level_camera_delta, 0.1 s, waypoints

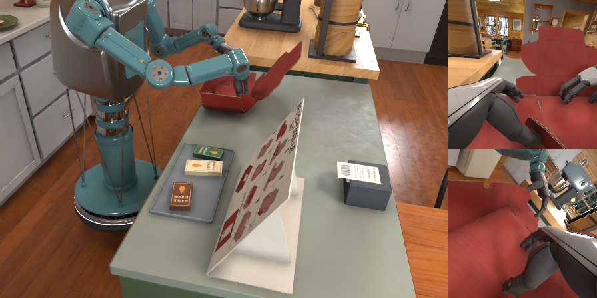R 98 722 1449, 11 99 -1, 19 -1 98, 76, tips 15 1 124, 21 92 126, 4 92 125. L 71 694 1643, 6 70 -71, -100 0 -8, 77, tips 14 0 124, 21 -92 125, 4 -93 126. Base. Camera 739, 2 56 83, 100 -4 0

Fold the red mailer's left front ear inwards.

R499516498501500501486t501505501i500501500m500500500 L510496481500502500498t501499500i500500500m500500500 B500500500
